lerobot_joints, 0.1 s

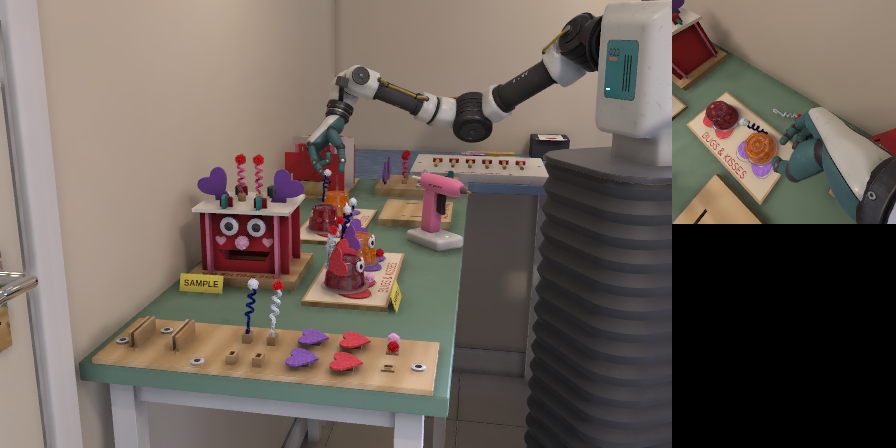R joints 29 48 81 68 -87 22, 504 -445 103, -16 56 -82, 94 -17 -31, 11, tips 15 28 124, 16 64 125, 6 43 74, -10 40 66, -21 39 59. Torso joints 360. Base. Camera 1025 1143 434, -30 -91 -27, -95 32 0
{"j1.pos": 29.4, "j2.pos": 48.3, "j3.pos": 81.2, "j4.pos": 68.1, "j5.pos": -87.0, "j6.pos": 21.9, "grip.pos": 11, "thumb_x.pos": 15.4, "thumb_y.pos": 28.3, "thumb_z.pos": 123.7, "index_x.pos": 15.8, "index_y.pos": 64.5, "index_z.pos": 124.7, "middle_x.pos": 6.1, "middle_y.pos": 43.4, "middle_z.pos": 73.7, "ring_x.pos": -9.8, "ring_y.pos": 40.1, "ring_z.pos": 65.6, "little_x.pos": -21.1, "little_y.pos": 39.4, "little_z.pos": 59.0, "t1.pos": 359.7, "forward.pos": 0.0, "left.pos": 0.0, "turn_left.pos": 0.0}

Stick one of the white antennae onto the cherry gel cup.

{"j1.pos": 42.3, "j2.pos": 36.0, "j3.pos": 63.8, "j4.pos": 49.8, "j5.pos": -80.2, "j6.pos": -3.0, "grip.pos": 1, "thumb_x.pos": 16.5, "thumb_y.pos": 38.3, "thumb_z.pos": 120.7, "index_x.pos": 16.8, "index_y.pos": 54.5, "index_z.pos": 121.7, "middle_x.pos": 6.1, "middle_y.pos": 43.4, "middle_z.pos": 72.7, "ring_x.pos": -9.8, "ring_y.pos": 40.1, "ring_z.pos": 64.6, "little_x.pos": -21.1, "little_y.pos": 39.3, "little_z.pos": 58.0, "t1.pos": 359.7, "forward.pos": 0.0, "left.pos": 0.0, "turn_left.pos": 0.0}
